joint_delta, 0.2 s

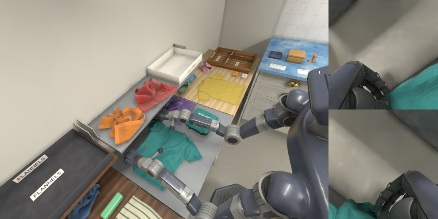R joints -15 44 2 57 -10 -29 8, 759 -40 141, 57 9 -82, 81 14 57, 0, tips 16 42 122, 21 57 126, 4 56 124, -12 51 122, -27 53 109. L joints 28 39 -36 68 15 -34 8, 725 246 110, 50 -1 -86, -86 2 -50, 0, tips 15 -44 122, 21 -58 125, 4 -56 125, -12 -52 122, -28 -54 109. Torso joints 580. Base. Camera 250 497 978, 43 -56 -71, -84 -54 -8

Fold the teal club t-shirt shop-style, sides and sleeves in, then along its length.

R501538512408472541520501t501512495i499490496m500496498r500500500l500501500 L465532511421489522521500t501490496i499511496m500504498r500500500l500501500 B500500500
